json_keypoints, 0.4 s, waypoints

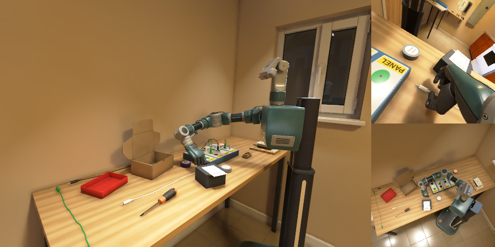R 449 61 33, -9 -15 -98, -87 50 0, 13, tips 17 27 106, 17 66 108, 6 44 75, -10 40 66, -21 39 60. Base. Camera 277 1065 453, 25 -95 -16, -97 -26 2
{"arm": {"points": [460.3, 79.5, 151.3, 463.6, 53.3, 33.1, 435.2, 69.6, 33.2], "thumb": [17.4, 27.3, 106.1], "index": [17.3, 66.4, 107.7], "middle": [6.4, 43.6, 74.5], "ring": [-9.8, 39.9, 66.0], "little": [-21.2, 38.9, 59.7]}, "base": [0.0, 0.0, 0.000]}

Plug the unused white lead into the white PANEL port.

{"arm": {"points": [466.9, 91.5, 116.7, 455.8, 40.1, 7.6, 426.9, 56.8, 7.8], "thumb": [17.4, 27.1, 106.1], "index": [17.2, 66.2, 107.7], "middle": [6.4, 43.7, 74.2], "ring": [-9.9, 39.9, 65.8], "little": [-20.9, 38.9, 59.7]}}
